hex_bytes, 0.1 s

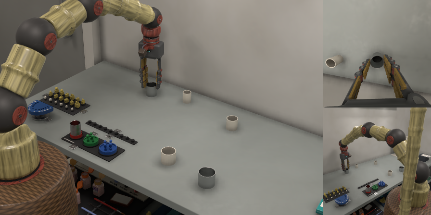R -38 1009 1936, 0 100 -1, -93 0 37, 45. Base. Camera 1063, 0 50 86, 100 0 0

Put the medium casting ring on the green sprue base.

8018037DC800800800B4C800800800
